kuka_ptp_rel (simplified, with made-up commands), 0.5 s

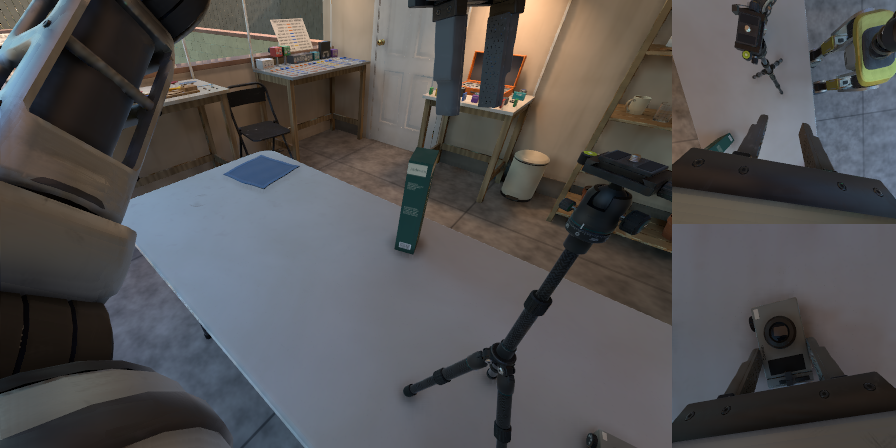R joints 18 34 -37 93 -152 69 27, 473 -229 36, 37 4 -93, 11 -99 0, 62. L joints 126 35 -91 83 129 -105 122, 411 133 551, -8 -19 -98, -91 42 -1, 44. Torso joints 477. Base. Camera 108 53 624, 62 49 -61, 62 -79 0

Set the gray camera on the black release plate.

R: PTP_REL {A1 1.20, A2 1.77, A3 1.75, A4 6.05, A5 2.22, A6 5.95, A7 0.69}
R: GRIP(53.6)
L: PTP_REL {A1 -0.21, A2 0.38, A3 0.38, A4 0.25, A5 0.30, A6 0.48, A7 -0.15}
